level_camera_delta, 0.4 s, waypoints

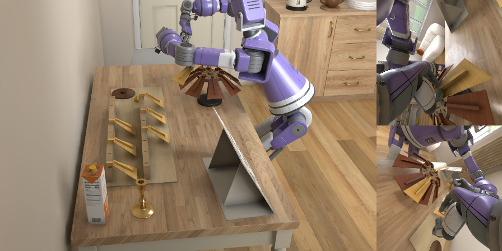R -33 884 2452, -40 90 -16, 36 0 -93, 10, tips 18 29 107, 18 65 108, 7 43 74, -10 40 66. L 17 920 2195, 37 85 36, -69 0 72, 0, tips 17 -36 106, 19 -55 108, 7 -45 64, -10 -42 56. Base. Camera 1147, 0 50 86, 100 -1 0

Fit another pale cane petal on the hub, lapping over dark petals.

R465490559500559496501t500500500i500500500m500500499r500500499 L543521517499531501500t503482489i504516489r500500500
